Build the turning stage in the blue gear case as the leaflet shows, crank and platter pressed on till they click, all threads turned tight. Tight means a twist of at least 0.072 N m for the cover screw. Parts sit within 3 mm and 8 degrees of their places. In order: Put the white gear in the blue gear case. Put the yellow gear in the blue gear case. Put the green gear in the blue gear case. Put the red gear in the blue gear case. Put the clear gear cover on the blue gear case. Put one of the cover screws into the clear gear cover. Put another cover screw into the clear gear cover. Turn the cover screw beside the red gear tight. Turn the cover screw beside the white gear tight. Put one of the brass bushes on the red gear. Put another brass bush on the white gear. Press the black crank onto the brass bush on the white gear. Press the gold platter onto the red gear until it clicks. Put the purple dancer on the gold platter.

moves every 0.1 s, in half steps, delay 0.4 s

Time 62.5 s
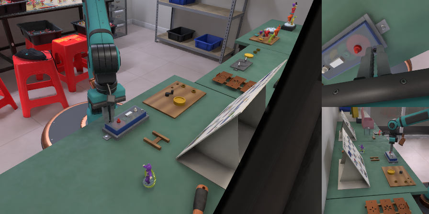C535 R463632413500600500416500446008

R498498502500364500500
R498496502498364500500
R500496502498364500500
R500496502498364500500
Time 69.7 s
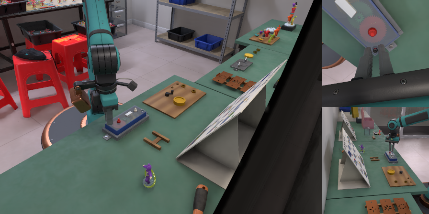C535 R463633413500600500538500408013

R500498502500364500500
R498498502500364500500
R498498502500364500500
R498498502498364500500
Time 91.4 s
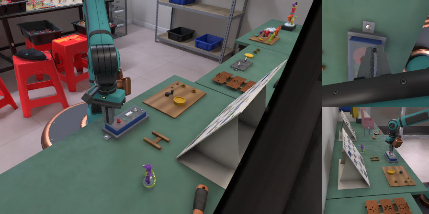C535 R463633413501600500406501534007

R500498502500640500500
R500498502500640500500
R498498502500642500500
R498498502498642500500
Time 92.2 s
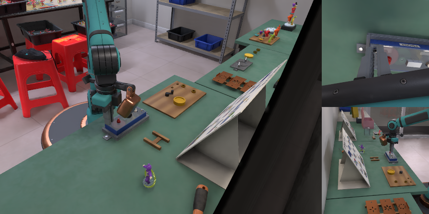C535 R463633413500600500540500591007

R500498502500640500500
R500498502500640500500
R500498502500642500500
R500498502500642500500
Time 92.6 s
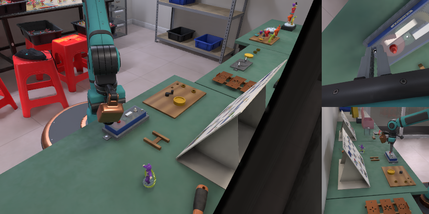C535 R463633413500600500595500533007

R500498502500642500500
R500498502500640500500
R498498502500640500500
R498498502500622500500
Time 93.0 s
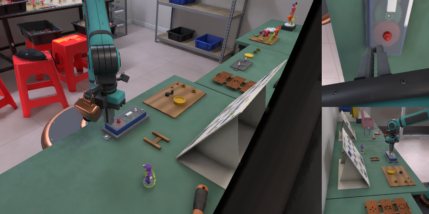C535 R463633413500600500588500452007

R498498502500594500500
R500498502500570500500
R500498500500558500500
R500498500500554500500
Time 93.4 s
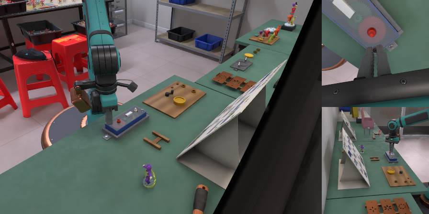C535 R463633413500600500525500403007

R500498500500552500500
R498498502500552500500
R498498502500552500500
R498498502498552500500
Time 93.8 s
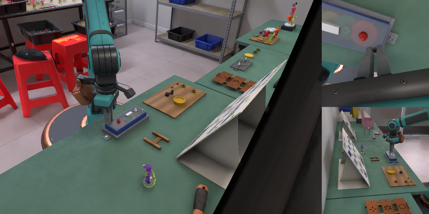C535 R463633413500600500487500401007

R500498502500550500500
R500498502500550500500
R500498502500550498500
R500498502500552498500
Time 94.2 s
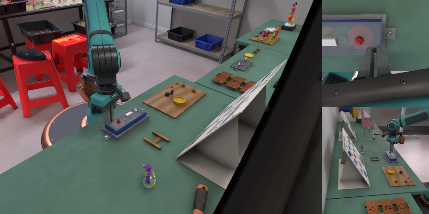C535 R463633413500600500454500411007

R498498502500552500500
R498498502500542500500
hold
hold
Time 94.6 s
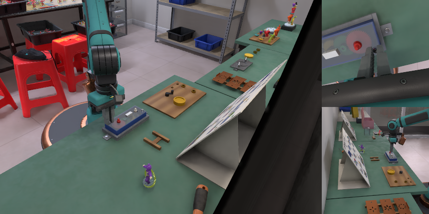C535 R463633413500600500430500428007

hold
hold
R500498502500502500510
R500498502500500500505
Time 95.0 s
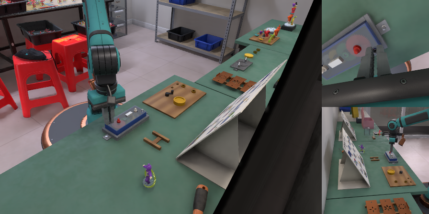C535 R463633413500600500417500445007

hold
hold
hold
hold
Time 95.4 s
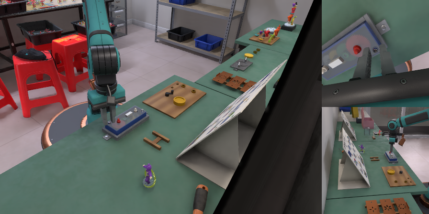C535 R463633413500600500416500446017

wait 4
R500494502500488500500
R500490502500472500500
R498480502498444500500
R498474502498416500500
R501468504498390500500
R507466508500372500500
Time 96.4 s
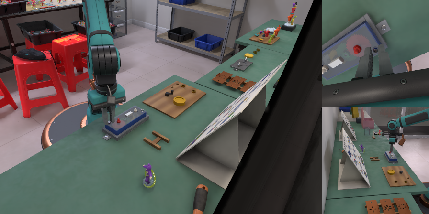C535 R463633413500600500417500444012

R519474516500364500500
R531484527500362500500
R544494536500362502500
R549498541498360500500
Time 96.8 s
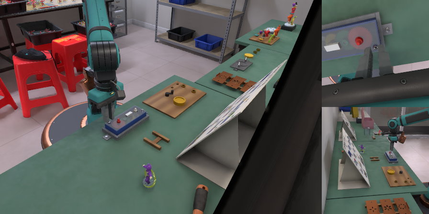C535 R463630413500600500448500415012

R551500541498360500500
R551500541500360500500
R552500542500360500500
R552500542500362500500
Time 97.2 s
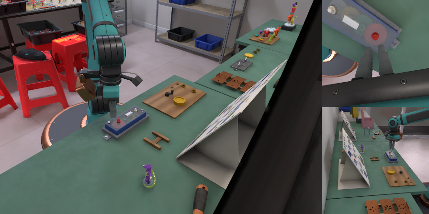C535 R467627416500600500515500401012

R552500542500362498500
R551500541500362498500
R547500539500370498500
R544500536500382498500
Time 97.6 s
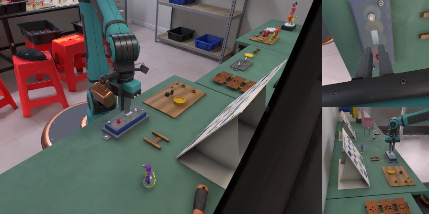C535 R477627423499600500588500452012

R533498527500410498500
R523498519500438500500
R510498510500466500500
hold
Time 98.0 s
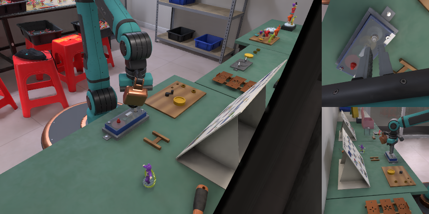C535 R486627430500600500595500530012

hold
hold
hold
R500504502
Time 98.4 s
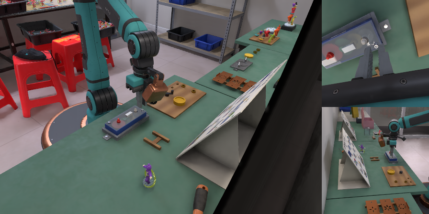C535 R491627433500600499574501567012

R500510502
R500518500
R500520500
R500518500
R498514502
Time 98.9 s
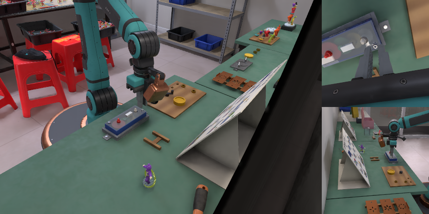C535 R491627433500600500572500569012

R498508502
hold
hold
R500498502500500500488
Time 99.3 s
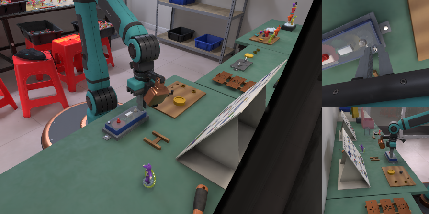C535 R491631433500600500573500569012

hold
hold
hold
R498498502500506498500
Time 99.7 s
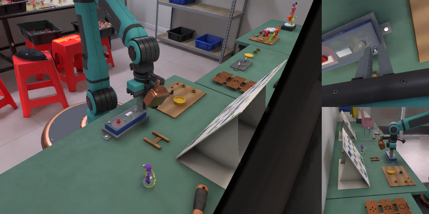C535 R491632433500600500573500569012

R498498500500542498500
R498498500500582498500
R500498500500612500500
R500498502500624500500
R500498502500626500500
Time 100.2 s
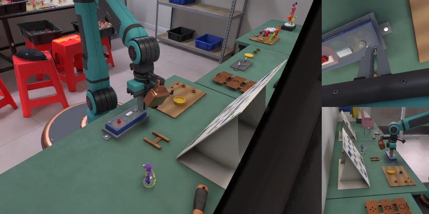C535 R491632433500600500573500568008

R498498502500628500500
R498498502500628500500
R498498502500628500500
R500498502500628498500
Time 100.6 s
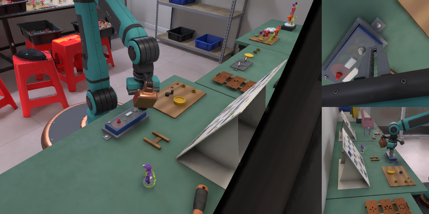C535 R491632433500600500598500520008

R500498502500628498500
R500498502500628498500
R500498500500628500500
R498498500500628500500
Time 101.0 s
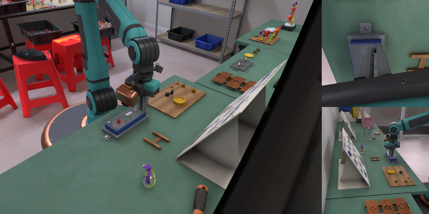C535 R491632433500600500585500448008

R498500500500628500500
R498498502500628498500
R498498502500620498500
R500498502500586500500
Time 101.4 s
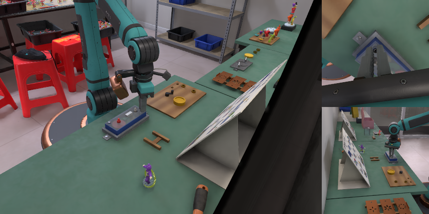C535 R491632434500600499527499404008

hold
R500500502502516500500
hold
R498498502
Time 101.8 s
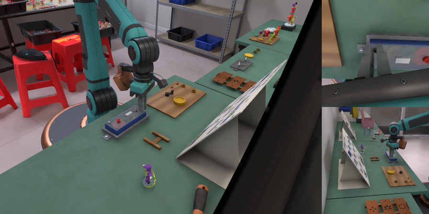C535 R491632433500600499463500407008

hold
R498498502500476500510
R498498502500432500505
R498498502500394500500
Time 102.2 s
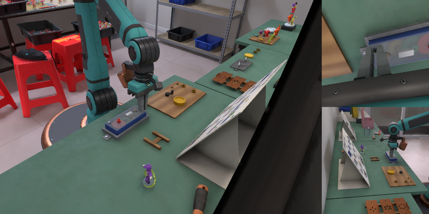C535 R491632433500600500438500422008

R500498500500372500500
R500498500500364500500
R500498500500362500500
R498498502500360500500
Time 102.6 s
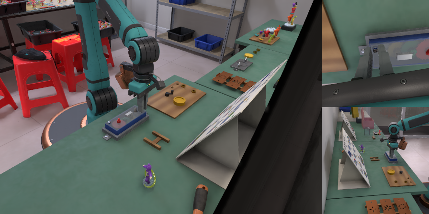C535 R491632433500600500456500410013

R498498502498362500500
R498498502498362500500
R498498502498362500500
R500498502500362500500
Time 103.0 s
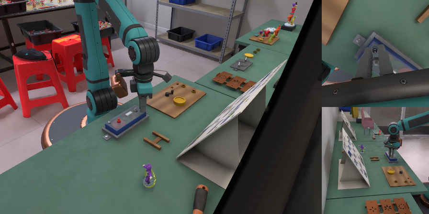C535 R491632433500600500532500405013

R500498502500362500500
R500498502500362500500
R498498502500362500500
R498498502500362500500
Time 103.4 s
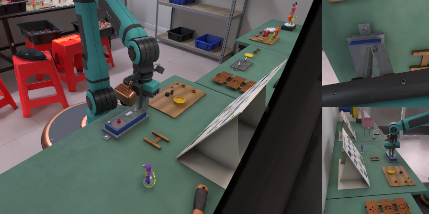C535 R491632433500600500591500458013

R498498500500362500500
R498498500500362500500
R498498500500362498500
R498498502500362498500
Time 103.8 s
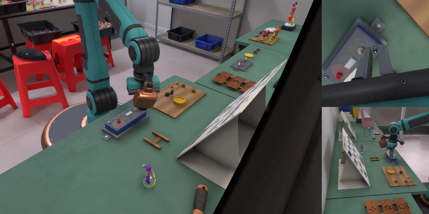C535 R491632433500600500593500537013

R498498502500362500500
R500498502500362500500
R500498502500362500500
R500498500500362500500
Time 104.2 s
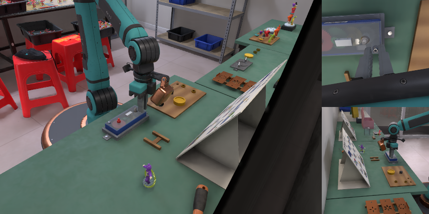C535 R491632433500600500537500593013

R498498500500362500500
R498498500500360500500
R498498502500360500500
R500498502500362500500
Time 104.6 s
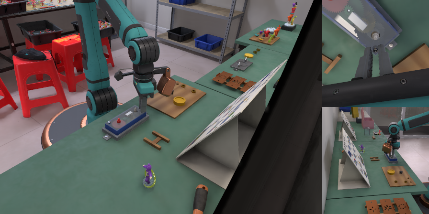C535 R491632433500600500459500591013

R500498502500362500500
R500498502500386500500
R498498502500428500500
R498498502500494500487
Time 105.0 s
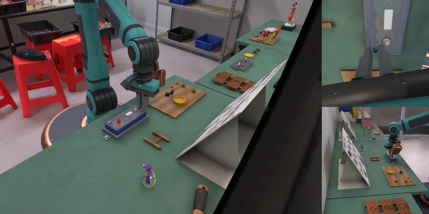C535 R491632433500600500405500532013

R498498500500558500500
R500498500500606500500
R500498500500630500500
R498498502500638500500
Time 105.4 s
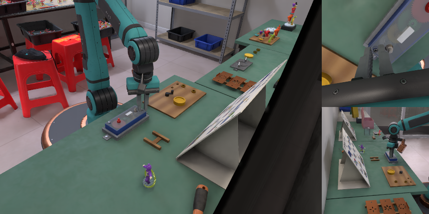C535 R491632433501600500404501474010

R498498502500638500500
R498498502500638500500
R498498502500638500500
R500498502500638498500
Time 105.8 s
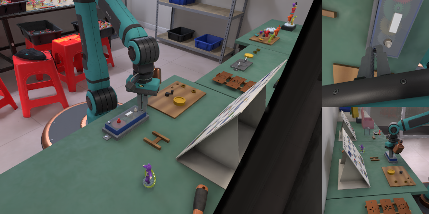C535 R491632433500600500405500531007

R500498502500638498500
R500498502500638498500
R498498502500638500500
R498498502500638500500
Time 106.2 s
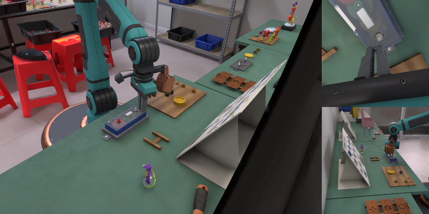C535 R491632433500600500448500585007

R498498502500638500500
R500498502500638500500
R500498502500638500500
R500498500500638500500
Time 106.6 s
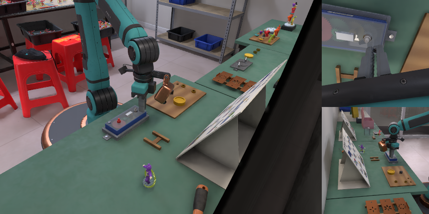C535 R491632433500600500535500594007

R500498500500638500500
R500498500500638500500
R498498502500638500500
R498498502500638500500
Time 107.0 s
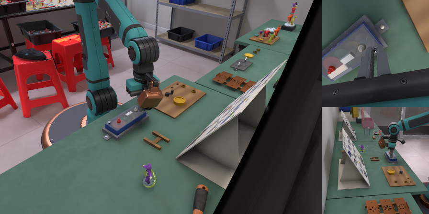C535 R491632433500600500592500539007

R498498502500638500500
R500498502500638500500
R500498502500640500500
R500498502500640500500
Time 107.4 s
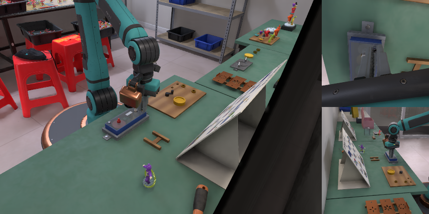C535 R491632433500600500595500470007

R498498500500638498500
R498498502500638498500
R498498502500638500500
R500498502500614500500
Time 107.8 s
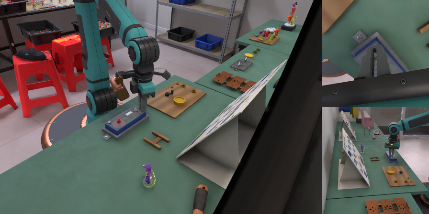C535 R491633433500600500534500406007

R500498500500570500500
R500498500500532500500
hold
R498498502
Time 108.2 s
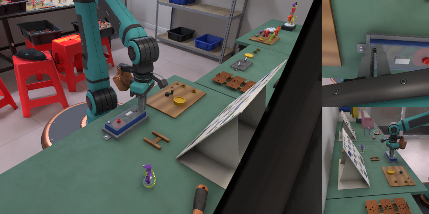C535 R491633433500600500456500410007

hold
hold
hold
R500498502500454500510
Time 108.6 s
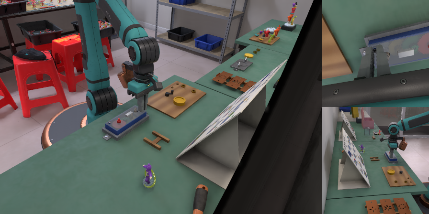C535 R491633433500600500437500422007

R500498502500410500506
R500498502500374500500
R498498500500364500500
R498498500500362500500
R498498502498362500500
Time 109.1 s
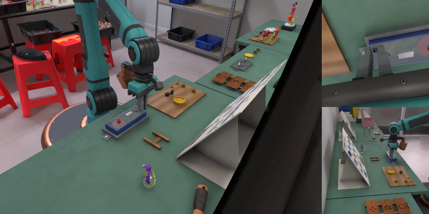C535 R491633433500600500448500415015

R498498502498362500500
R498498502498362500500
R500498502500362500500
R500498502500362500500
